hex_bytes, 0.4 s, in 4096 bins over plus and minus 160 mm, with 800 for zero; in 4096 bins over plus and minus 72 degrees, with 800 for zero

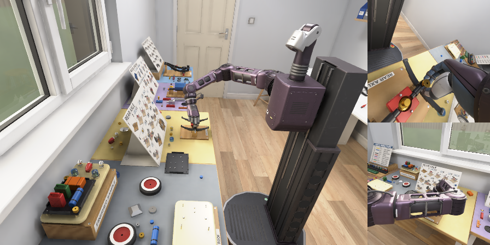R 83 643 1084, 0 100 0, 26 0 -96, 14, tips 13 26 104, 20 54 105, 5 52 104, -8 34 53, -18 33 48. Base. Camera 734, 2 50 86, 100 -3 0

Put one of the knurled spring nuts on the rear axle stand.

80D7FD80280A7FEC0CFEE7FD80C8077FB7E67FF8008008008018007DB8088007ED800800800
